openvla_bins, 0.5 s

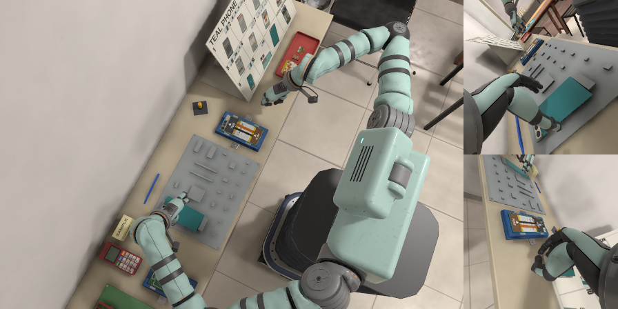R 136 -168 1296, -1 30 95, -98 19 -7, 0, tips 14 31 90, 15 48 92, 5 37 62. L -163 178 1217, 2 28 96, -47 85 -24, 72, tips 13 3 105, 20 -82 105, 5 -82 105. Base. Camera 1257, 0 -29 -96

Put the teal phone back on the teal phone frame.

129 127 128 128 128 127 0 128 128 128 128 128 128 128 128 128 127 129 130 128 128 128 230 128 128 128 128 128 128 128 128 128 128 128 128
